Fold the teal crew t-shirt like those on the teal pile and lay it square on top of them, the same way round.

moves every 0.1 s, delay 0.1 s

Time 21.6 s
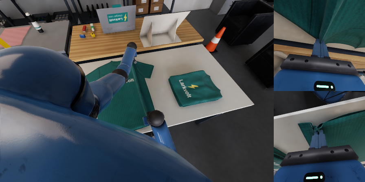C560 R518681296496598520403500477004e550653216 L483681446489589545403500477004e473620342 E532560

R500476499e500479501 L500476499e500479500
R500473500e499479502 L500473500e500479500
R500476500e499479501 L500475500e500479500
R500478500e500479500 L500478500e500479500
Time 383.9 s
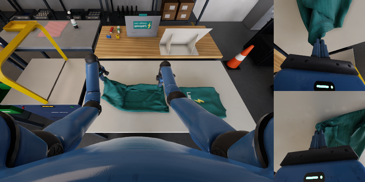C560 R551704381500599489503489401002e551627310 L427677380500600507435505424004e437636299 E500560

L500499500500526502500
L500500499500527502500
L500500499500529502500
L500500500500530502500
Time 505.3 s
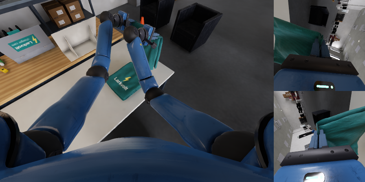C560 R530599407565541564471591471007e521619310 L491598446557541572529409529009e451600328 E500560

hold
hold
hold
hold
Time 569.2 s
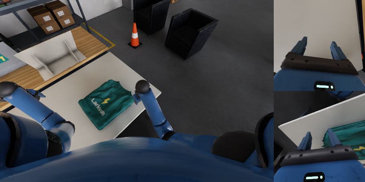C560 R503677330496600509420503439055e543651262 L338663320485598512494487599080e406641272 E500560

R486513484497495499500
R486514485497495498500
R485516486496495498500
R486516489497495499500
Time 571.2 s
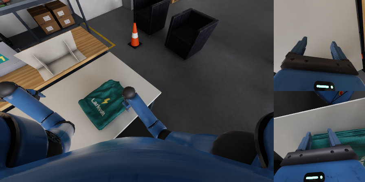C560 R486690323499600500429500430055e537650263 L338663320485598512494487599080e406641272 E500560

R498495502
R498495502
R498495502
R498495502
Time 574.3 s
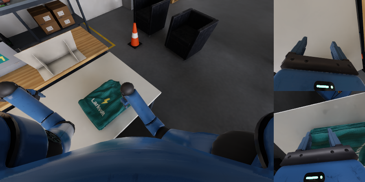C560 R484682325498600502429500430055e534649267 L338663320485598512494487599080e406641272 E500560

R502496497502500502500
R501497498
hold
hold
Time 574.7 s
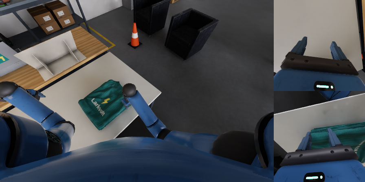C560 R485680324495600505429500430055e536650264 L338663320485598512494487599080e406641272 E500560

hold
hold
hold
R506496505502501501525
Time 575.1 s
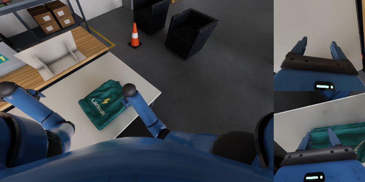C560 R485680324495600505429500430055e536650264 L338663320485598512494487599080e406641272 E500560

R512492510504503502500
R515491512504504502500
R516491513504504502500
R517490514504505502500
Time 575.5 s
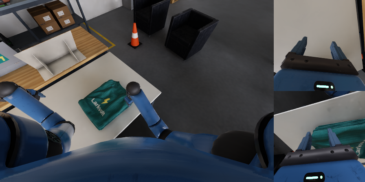C560 R490677328493599510426501433055e538650264 L338663320485598512494487599080e406641272 E500560

R518490515504505501500
R519491516503505501500
R519491516502505501500
R520490517502505500500
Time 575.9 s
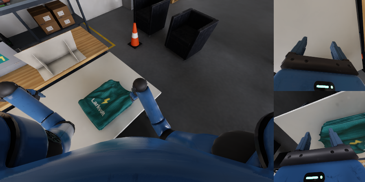C560 R498672335491598516421503439069e540651265 L338663320485598512494487599080e406641272 E500560

R521490518502506500500
R521491519502506500500
R521492519501506500500
R521493518501507500500
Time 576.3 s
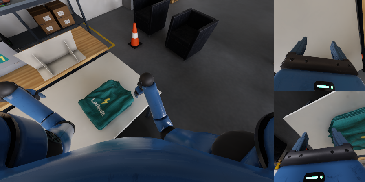C560 R507668343492598519416504446080e541650268 L338663320485598512494487599080e406641272 E500560

R521494518501507500500
R521494518501506500500
R521495518501506499500
R520496517502506499500
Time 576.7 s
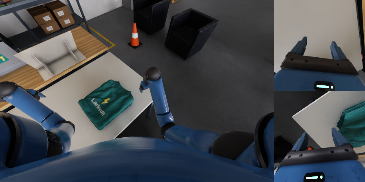C560 R517666352494598521411504455080e542649273 L338663320485598512494487599080e406641272 E500560

R520496517502505500500
R519497516501505500500
R517498515501505500500
R516498514501505500500
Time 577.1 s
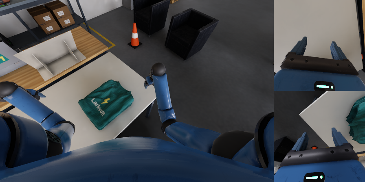C560 R525664359496597523407505463080e544647278 L338663320485598512494487599080e406641272 E500560

R515499512501504499500
R509499507501503499500
hold
hold
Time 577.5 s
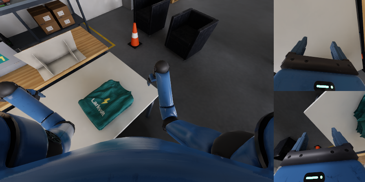C560 R530664363498597524405506468080e545646281 L338663320485598512494487599080e406641272 E500560

hold
hold
hold
hold
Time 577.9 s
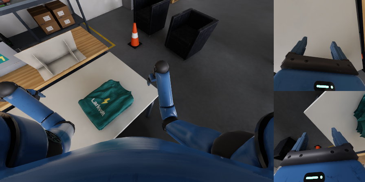C560 R530664363498597524405506468080e545646281 L338663320485598512494487599080e406641272 E500560

hold
hold
hold
hold
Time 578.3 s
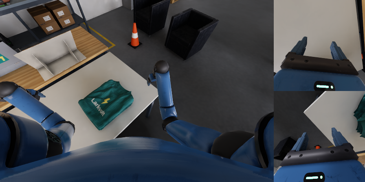C560 R530664363498597524405506468080e545646281 L338663320485598512494487599080e406641272 E500560

done
